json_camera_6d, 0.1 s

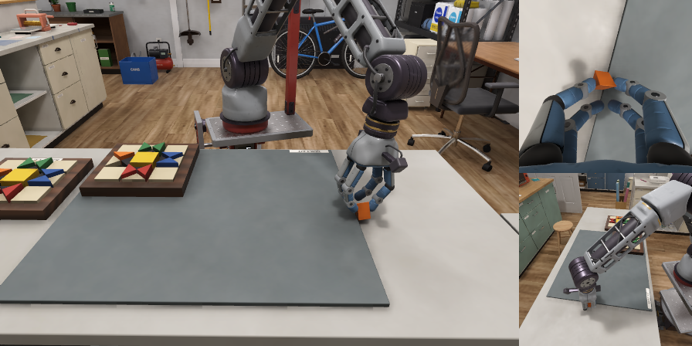R 204 56 702, -12 87 47, -96 2 -28, 22, tips 19 -20 147, 18 18 147, -18 11 144, -18 -10 144. Camera 443, 0 -86 -50
{"arm": {"position": [0.204, 0.056, 0.702], "rotation": [0.258, 0.484, -0.836, -0.959, 0.023, -0.282], "gripper": 0.022, "thumb": [0.019, -0.020, 0.147], "index": [0.018, 0.018, 0.147], "middle": [-0.018, 0.011, 0.144], "ring": [-0.018, -0.010, 0.144]}}

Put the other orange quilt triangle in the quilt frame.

{"arm": {"position": [0.164, 0.049, 0.700], "rotation": [0.249, 0.486, -0.838, -0.961, 0.017, -0.276], "gripper": 0.005, "thumb": [0.018, -0.012, 0.144], "index": [0.018, 0.009, 0.144], "middle": [-0.018, 0.010, 0.144], "ring": [-0.018, -0.010, 0.143]}}
